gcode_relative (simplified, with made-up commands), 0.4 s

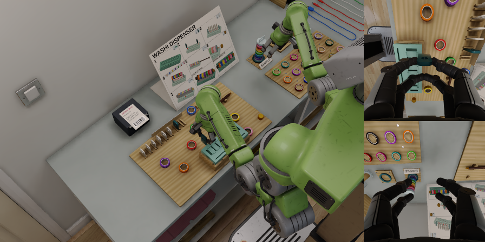R 540 -387 207, 28 0 -96, 0 100 0, 50, tips 18 -33 147, 18 33 147, -18 33 147, -18 -33 147. L 455 91 143, 1 0 -100, 100 1 1, 23, tips 18 19 146, 18 -20 146, -18 -5 141, -18 5 141. Base. Camera -85 640 1462, 42 -33 -84, -68 -74 -5

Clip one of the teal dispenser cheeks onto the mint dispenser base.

T1 G91 G1 X0.0 Y0.3 Z0.1 A0.0 B0.0 C0.0 S50.3
T2 G91 G1 X-27.4 Y5.8 Z-17.6 A0.0 B0.0 C0.0 S7.7
